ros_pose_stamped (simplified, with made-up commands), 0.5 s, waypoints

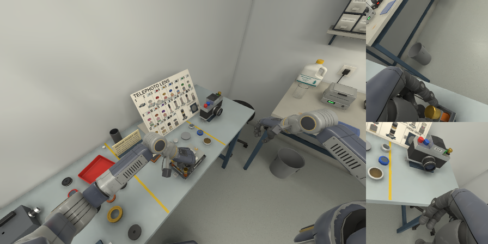R 483 -398 191, 0 0 -100, 99 17 0, 21, tips 14 29 124, 23 64 125, 7 65 125, -10 40 66, -21 39 60. L 431 -61 75, 0 0 -100, -8 100 0, 3, tips 5 -32 125, 25 -56 126, 7 -45 71, -9 -41 63, -22 -40 57. Base. Camera 114 -11 701, 70 -8 -71, -11 -99 0
right_pose: {position: {x: 0.4835, y: -0.3985, z: 0.1914}, orientation: {x: 0.645, y: 0.764, z: 0.002, w: 0.001}}
right_gripper: {position: 0.0211}
right_thumb: {thumb_x: 0.0145, thumb_y: 0.0287, thumb_z: 0.1243}
right_index: {index_x: 0.0234, index_y: 0.0644, index_z: 0.1250}
right_middle: {middle_x: 0.0066, middle_y: 0.0653, middle_z: 0.1253}
right_ring: {ring_x: -0.0098, ring_y: 0.0396, ring_z: 0.0659}
right_little: {little_x: -0.0210, little_y: 0.0389, little_z: 0.0599}
left_pose: {position: {x: 0.4311, y: -0.0607, z: 0.0748}, orientation: {x: 0.039, y: -0.999, z: -0.002, w: 0.000}}
left_gripper: {position: 0.0032}
left_thumb: {thumb_x: 0.0049, thumb_y: -0.0320, thumb_z: 0.1247}
left_index: {index_x: 0.0249, index_y: -0.0555, index_z: 0.1264}
left_middle: {middle_x: 0.0066, middle_y: -0.0449, middle_z: 0.0709}
left_ring: {ring_x: -0.0095, ring_y: -0.0407, ring_z: 0.0633}
left_little: {little_x: -0.0217, little_y: -0.0404, little_z: 0.0567}
base: {forward: 0.0000, left: 0.0000, turn_left: 0.000}

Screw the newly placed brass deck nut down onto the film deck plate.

right_pose: {position: {x: 0.4837, y: -0.3986, z: 0.1912}, orientation: {x: 0.645, y: 0.764, z: 0.002, w: 0.001}}
right_thumb: {thumb_x: 0.0146, thumb_y: 0.0288, thumb_z: 0.1243}
right_index: {index_x: 0.0234, index_y: 0.0648, index_z: 0.1256}
right_middle: {middle_x: 0.0066, middle_y: 0.0651, middle_z: 0.1253}
right_ring: {ring_x: -0.0099, ring_y: 0.0400, ring_z: 0.0654}
right_little: {little_x: -0.0212, little_y: 0.0397, little_z: 0.0593}
left_pose: {position: {x: 0.4317, y: -0.0610, z: 0.0741}, orientation: {x: 0.038, y: -0.999, z: -0.002, w: 0.000}}
left_gripper: {position: 0.0096}
left_thumb: {thumb_x: 0.0046, thumb_y: -0.0268, thumb_z: 0.1243}
left_index: {index_x: 0.0250, index_y: -0.0613, index_z: 0.1260}
left_middle: {middle_x: 0.0066, middle_y: -0.0449, middle_z: 0.0710}
left_ring: {ring_x: -0.0095, ring_y: -0.0407, ring_z: 0.0635}
left_little: {little_x: -0.0215, little_y: -0.0404, little_z: 0.0567}
base: {forward: -0.0001, left: -0.0001, turn_left: 0.000}
